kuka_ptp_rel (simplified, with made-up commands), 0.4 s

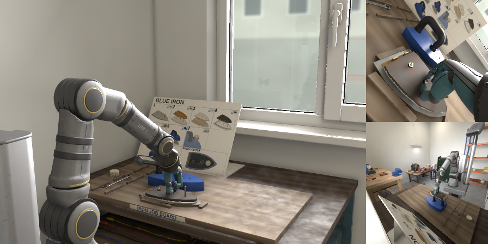R joints 8 3 -2 123 19 20 -26, 477 -44 37, -2 0 -100, 100 0 -2, 9, tips 14 24 91, 15 54 92, 6 37 62. Torso joints 422. Base. Camera -578 -574 498, 89 42 -19, 42 -91 -1

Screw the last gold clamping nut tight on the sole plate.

PTP_REL {A1 9.14, A2 11.30, A3 2.24, A4 -14.45, A5 11.77, A6 28.64, A7 -47.48}
